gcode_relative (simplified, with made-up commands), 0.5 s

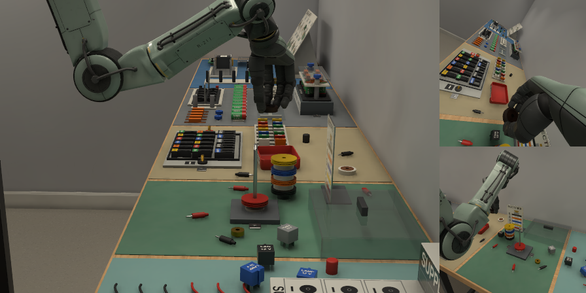R 544 55 199, -1 0 -100, 52 85 -1, 33, tips 19 30 148, 28 82 150, 5 84 149, -16 78 145. Camera 320 -1326 515, 8 95 -29, 100 -9 0

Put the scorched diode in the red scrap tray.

G91 G1 X33.3 Y109.3 Z-9.0 A-0.6 B-0.2 C9.9 S18.8
